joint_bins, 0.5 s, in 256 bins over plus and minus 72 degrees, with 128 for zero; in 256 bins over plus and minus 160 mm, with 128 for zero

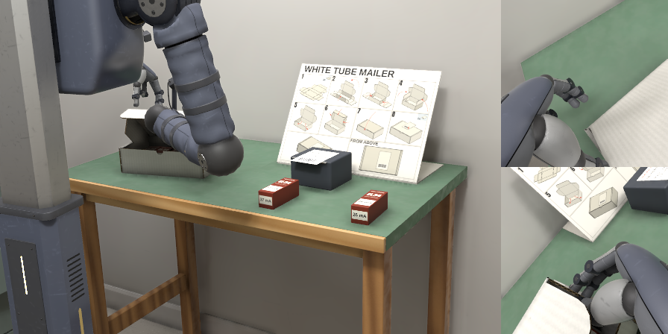R joints 6 16 -56 107 -47 -74 158, 486 -40 915, 79 46 -40, 42 -89 -18, 0, tips 16 38 124, 26 50 124, 6 53 124, -10 43 55, -22 42 51. L joints 48 43 -51 96 57 -75 39, 555 192 973, -28 -18 -94, -96 12 26, 80, tips 15 1 125, 24 -94 125, 7 -95 125, -10 -40 66, -21 -39 59. Torso joints 800. Base. Camera -1080 -984 1355, 85 44 -28, 45 -89 -4

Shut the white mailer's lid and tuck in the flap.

128 128 128 128 128 128 128 0 128 128 128 128 129 128 128 128 128 128 128 128 128 128 128 152 90 108 76 134 108 72 212 128 128 128 128 128 128 128 128 128 128 128 128 128 128 128 128 128 128 128
